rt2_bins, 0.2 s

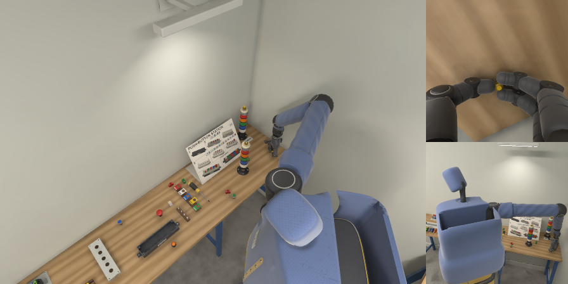R 41 -1007 800, 1 0 -100, 29 -96 1, 1, tips 0 -14 157, 15 8 158, -15 10 158. Base. Camera 220 346 2386, 14 -65 -75, -98 -19 -1

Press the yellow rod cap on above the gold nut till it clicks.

0 128 128 128 128 128 128 255 128 128 128 128 127 128 128 127 128 128 128 128
